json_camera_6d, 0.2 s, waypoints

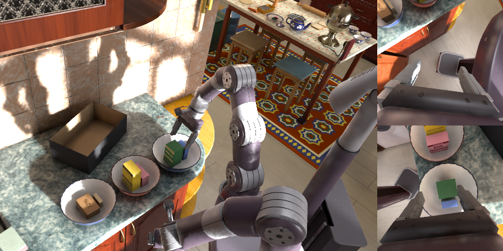R -33 58 1382, -43 81 40, -65 -58 48, 82. L -57 343 974, -11 37 92, 99 9 9, 94. Camera 2003, 15 -73 -66
{"right": {"position": [-0.033, 0.058, 1.382], "rotation": [-0.626, 0.053, -0.778, -0.652, -0.584, 0.484], "gripper": 0.082}, "left": {"position": [-0.057, 0.343, 0.974], "rotation": [0.050, -0.925, 0.377, 0.992, 0.088, 0.086], "gripper": 0.094}}

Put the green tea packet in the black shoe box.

{"right": {"position": [-0.049, 0.062, 1.404], "rotation": [-0.624, 0.064, -0.779, -0.662, -0.574, 0.483], "gripper": 0.082}, "left": {"position": [-0.057, 0.343, 0.974], "rotation": [0.050, -0.925, 0.377, 0.992, 0.088, 0.086], "gripper": 0.094}}
